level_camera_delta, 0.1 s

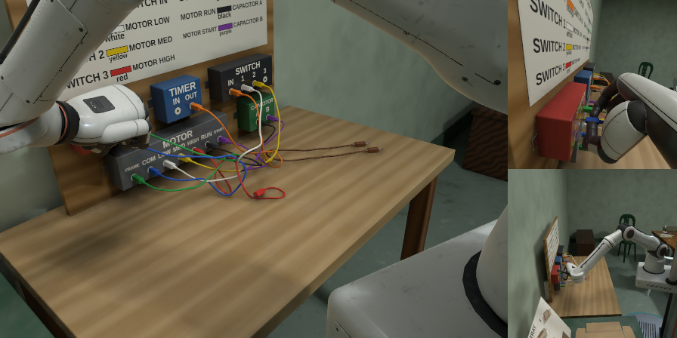R -269 338 761, -9 78 62, 74 -36 56, 0, tips 24 52 154, 26 80 156, 9 65 88, -15 61 79, -32 59 72. Base. Camera 497, -2 48 88, 100 4 0

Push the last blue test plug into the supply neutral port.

R500501502500500500500t503510496i501491495m500500500r500500499l501500500 B500500500
